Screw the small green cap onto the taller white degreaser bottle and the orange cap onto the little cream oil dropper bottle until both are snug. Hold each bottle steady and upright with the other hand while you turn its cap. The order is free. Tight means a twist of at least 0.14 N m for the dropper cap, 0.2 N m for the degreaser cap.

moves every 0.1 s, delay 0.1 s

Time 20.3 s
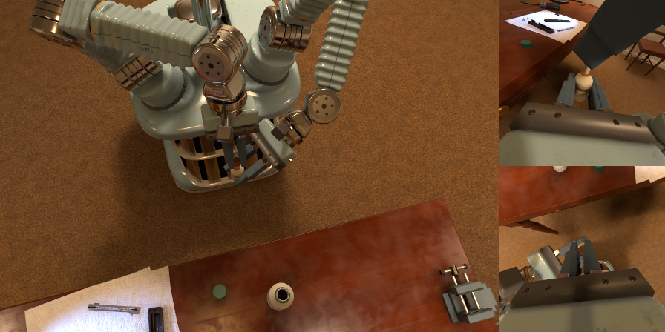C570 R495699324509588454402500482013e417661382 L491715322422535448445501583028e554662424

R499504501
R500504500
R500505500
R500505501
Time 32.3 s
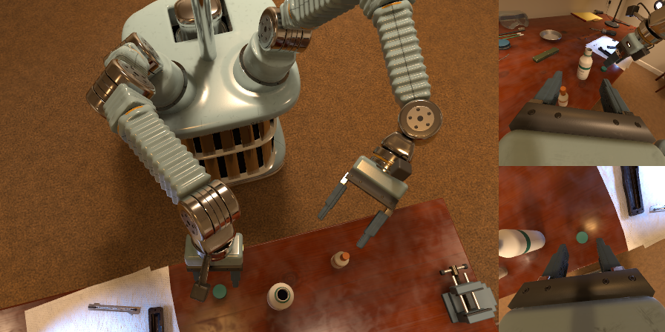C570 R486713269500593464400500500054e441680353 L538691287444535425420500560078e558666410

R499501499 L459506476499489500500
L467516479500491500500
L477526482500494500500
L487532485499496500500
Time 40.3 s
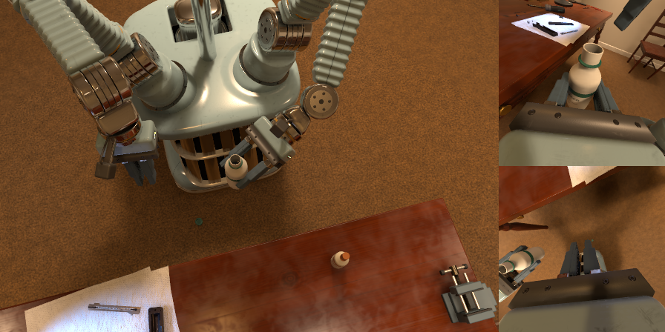C570 R449704316512595471401511495019e400661401 L491713322424534444441500581046e554662426

R491567505509511492507
R494569505509511493500
R495568505509511493507
R494567505509511494500
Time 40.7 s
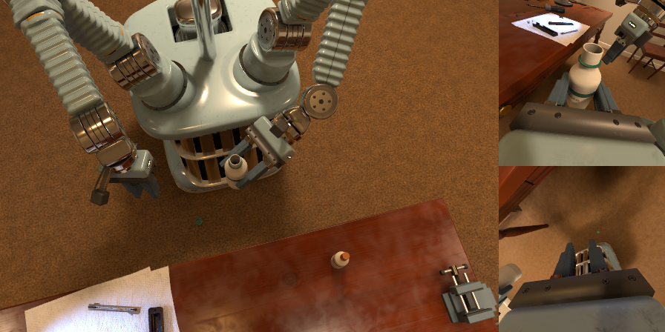C570 R446729317518596479403520510028e399661400 L491713322424534444441500581046e554662426

R494567506509511494507
R496568507509511494500
R496568507510511494504
R497568507510510495500
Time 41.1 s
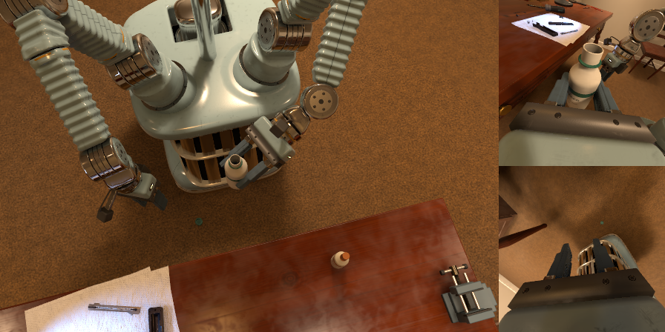C570 R444757319524597489407526528042e401662390 L491713322424534444441500581046e554662426

R497568508510510495504
R498568509510511495500
R499567510510511495503
R500567511510511496500
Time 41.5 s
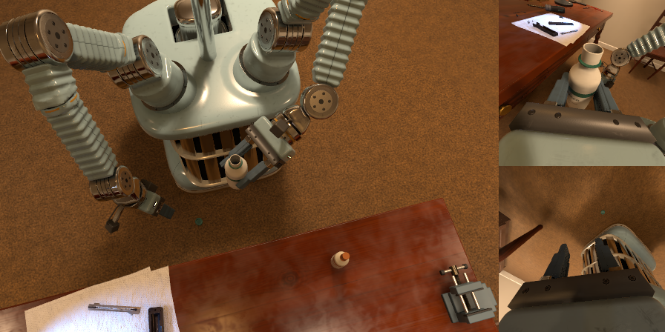C570 R443786322530595499415527545050e404669370 L491713322424534444441500581046e554662426

R501567511510511497500
R502568511511511497500
R503566512511510497500e485560455
R503566512511510497500e483565461
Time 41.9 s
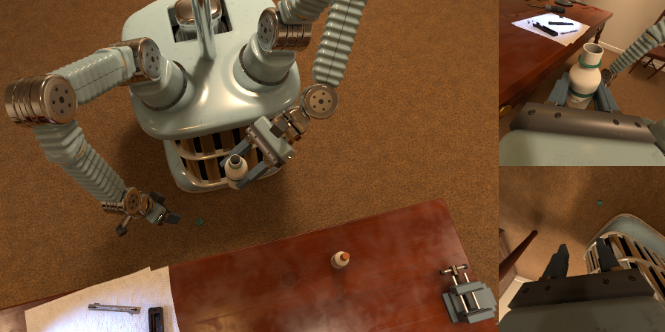C570 R443818327536593510426522563053e400694344 L491713322424534444441500581046e554662426

R504566513511510498500
R505566513511510498500
R505566514511510498500
R504566513511510499500
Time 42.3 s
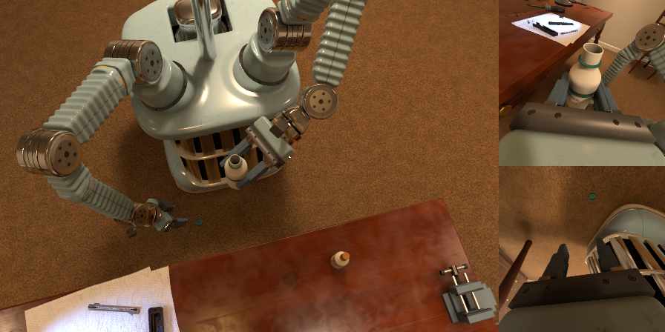C570 R445842331541589519435514574053e396715334 L491713322424534444441500581046e554662426

R504566513512510499500
R505563512511509500500
R505558512509507500500e508562499
R506550509506505500500e510553502
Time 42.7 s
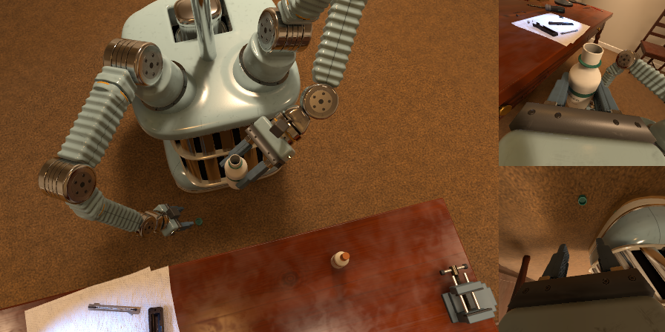C570 R447873337546584529447500585053e397750330 L491713322424534444441500581046e554662426

R506544507504504500500e511547504
R506540505503503500500
R506539505502502501500
R504530504501502501500
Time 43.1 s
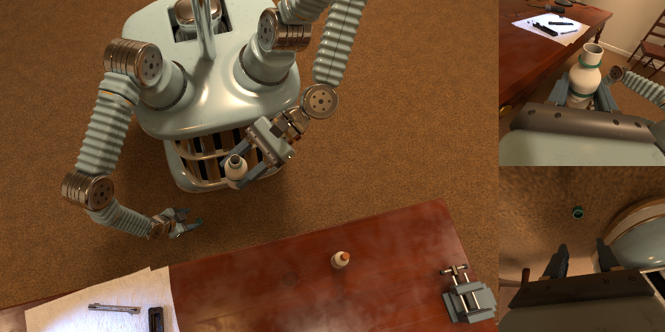C570 R449889340548582532451495587053e400765331 L491713322424534444441500581046e554662426

R503519502
R501508500500501500500
R501502500
hold
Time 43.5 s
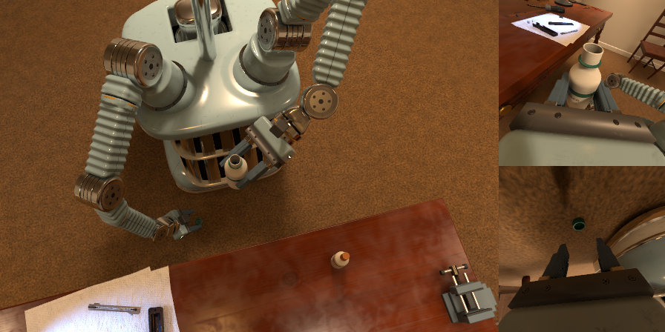C570 R451899341548582532452493588053e402774334 L491713322424534444441500581046e554662426

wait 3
R500498500
L500500501
R500498500e501500498 L500503501e500504499
R500498500e500500496 L500508501e500509499
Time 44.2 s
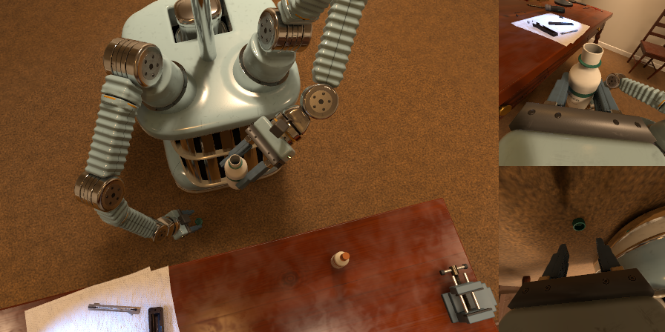C570 R451899341548582532452493588053e403774334 L491713322424534444441500581046e554662426

Re498500495 L500511501e500514499
Re496500495 L500513501e500516499
Re496501495 L500515501e500518499
Re496501495 L500518501e500520499
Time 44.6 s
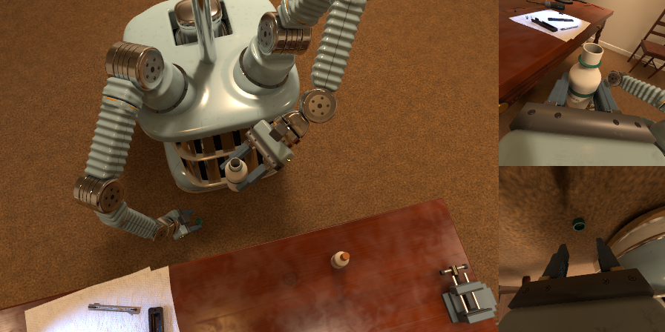C570 R451899341548582532452493588053e402774332 L491718322424534444441500581046e554666426

Re496501495 L500519501e501522499
Re497501496 L500520501e501522499
Re497501496 L501520501e500522499
Re497501497 L500519501e500521500
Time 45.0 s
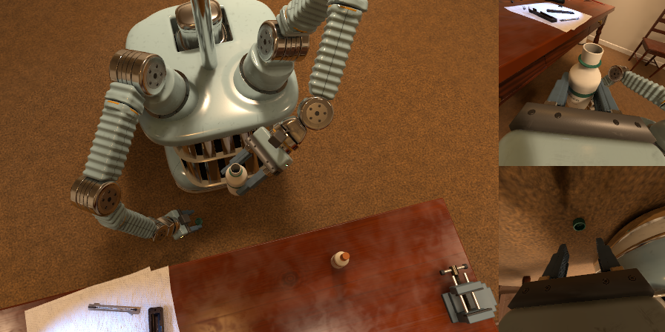C570 R451899341548582532452493588053e400774330 L491726322424534444441500581046e554675426

Re498502498 L500517501e500520500
Re498502498 L500515501e500518499
R500499500e499502499 L501513501e500515499
Re499502499 L501510501e500512499
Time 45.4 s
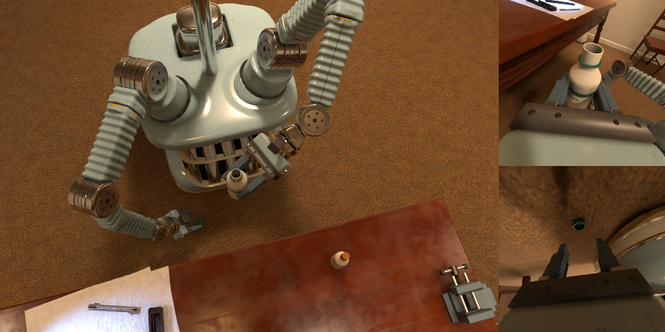C570 R451899341548582532452493588053e399775329 L491735322424534444441500581046e554684426

L500506501e500508499
L500502501
hold
hold
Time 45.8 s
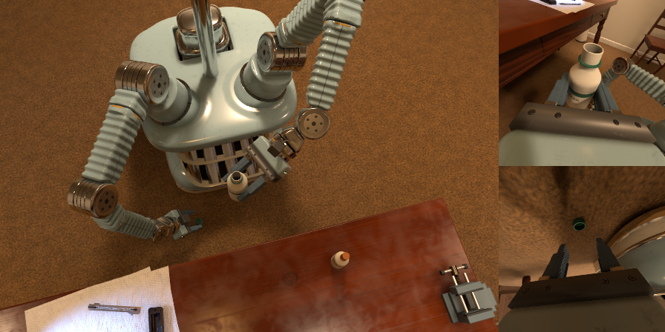C570 R451899341548582532452493588053e398775329 L491738322424534444441500581046e554686426

hold
R499500501504508501500
R498500501510518503500
R497500501518531504500
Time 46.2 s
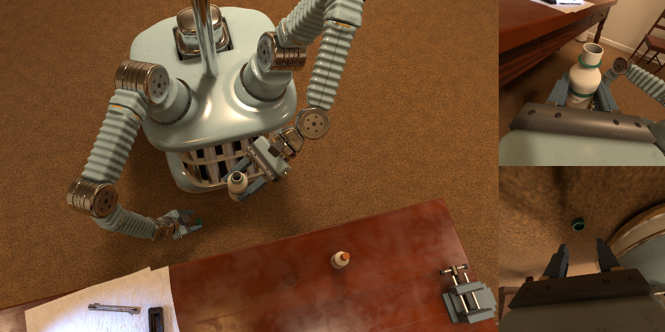C570 R450899341550581532463487592053e397776330 L491738322424534444441500581046e554686426

R497500501524541505500
R496501501528545505500
R496501501530546505500
R496501501532544504500
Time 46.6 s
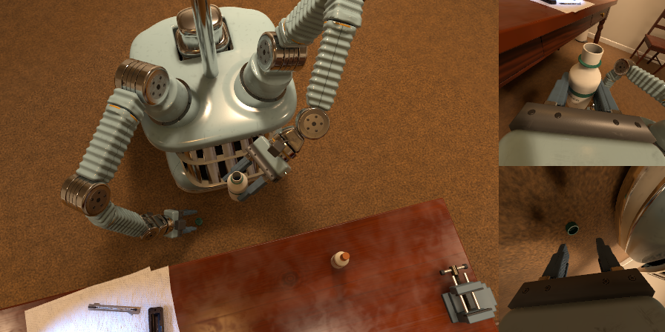C570 R449900341561574528513456589053e392779332 L491738322424534444441500581046e554686426

R496501501534543503500e494511505
R496500501536542502500
R495500500537540502500
R495500501539539501500
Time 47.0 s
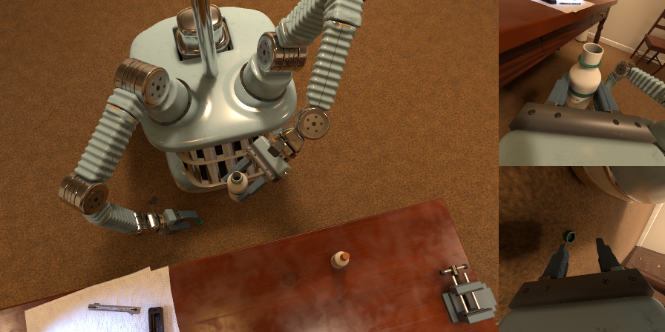C570 R447900342573565521556426536053e388783335 L491738322424534444441500581046e554686426

R496500501540538500500
R495500501541537499500
R495500501542535498500
R495500501544533496500
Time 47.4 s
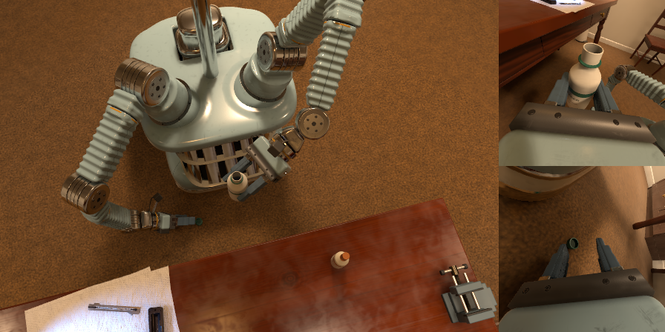C570 R445901342584553513552430451053e388790337 L491738322424534444441500581046e554686426

R496501501545532495500
R497505501546530495500
R500509500545527495500
R502511500536521495500
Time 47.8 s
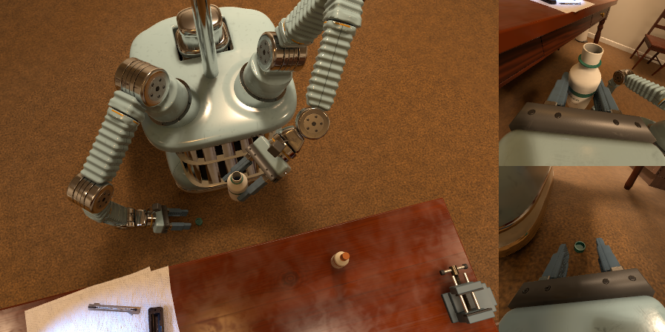C570 R444903342590542507521470407053e388796339 L491738322424534444441500581046e554686426

R503510500526514496500
R502506500514508497500e507514504
R501502500505503499500e506506500
hold
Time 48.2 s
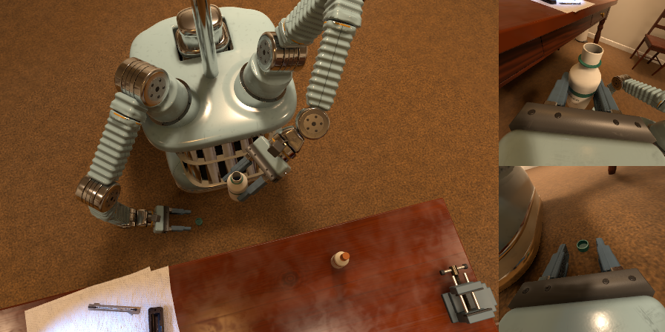C570 R445907342593535503503501400053e391806342 L491738322424534444441500581046e554687426

hold
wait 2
R505500500
R510502500499500500495
R516506500
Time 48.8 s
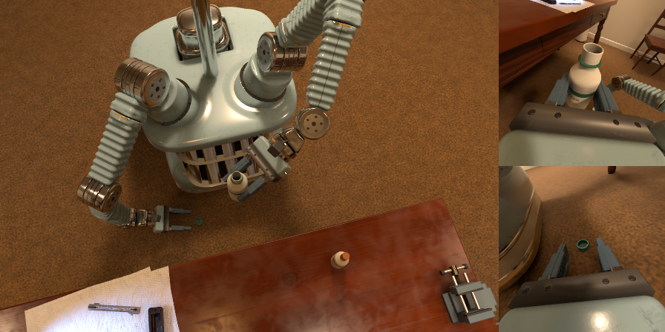C570 R446907342593536503503500400053e392806342 L491738322424534444441500581046e554687426

R518508500500500500495
R515507501
R511505501
R506503500499500501500
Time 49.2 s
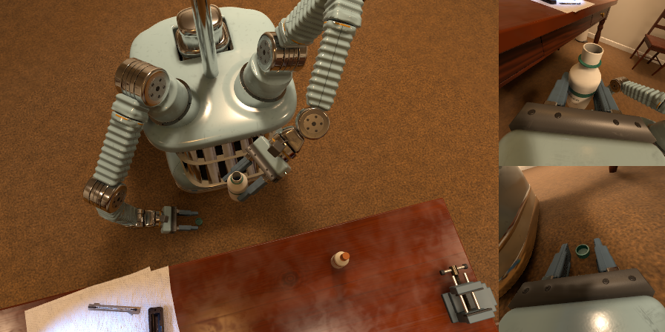C570 R452910342593536503503500400045e395809342 L491738322424534444441500581046e554687426

hold
hold
R499498500
hold
R500499500
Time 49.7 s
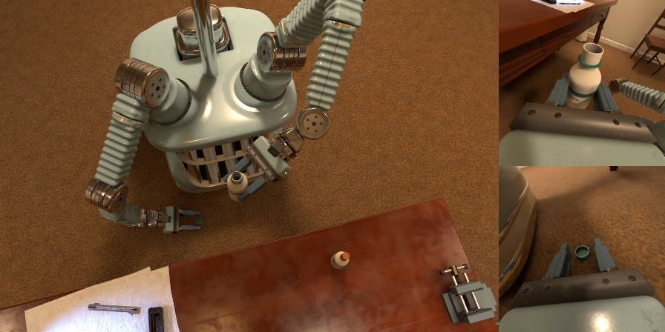C570 R453911342593536503503500400045e395810342 L491738322424534444441500581046e554687426

R501500500
R502501500
R503502500
R503502501
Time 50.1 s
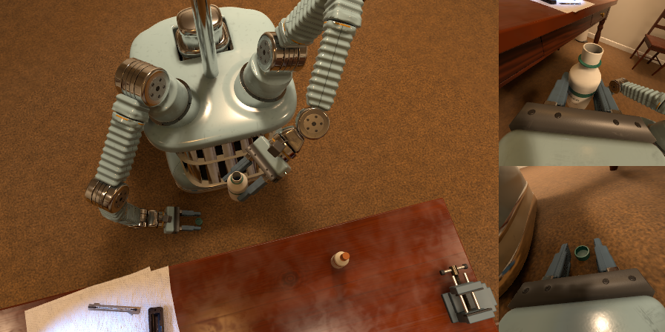C570 R454912342593536503503500400045e396810342 L491738322424534444441500581046e554687426

R503501501
R502501501
R502501500
R500499500
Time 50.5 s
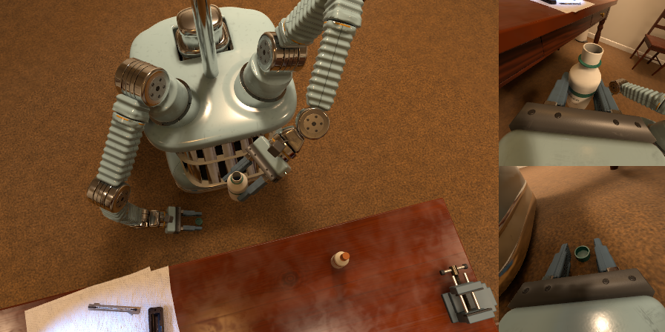C570 R454913342593536503503500400046e396811343 L491738322424534444441500581046e554687426

hold
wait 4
R500499500500500500493
R500498500
R500498500500500500496
